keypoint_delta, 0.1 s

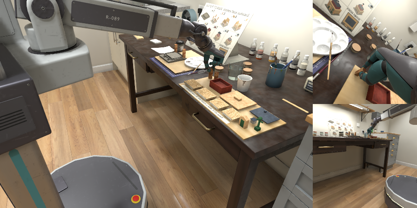R 258 451 1004, -1 100 0, 91 0 41, 0, tips 15 36 122, 16 60 122, 7 33 81, -8 30 73, -17 31 65. Base. Camera 1267, -1 54 84, 100 2 0

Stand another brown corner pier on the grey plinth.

R496494504t501507498i500496499m500499496r500499496l501499497 B500500500
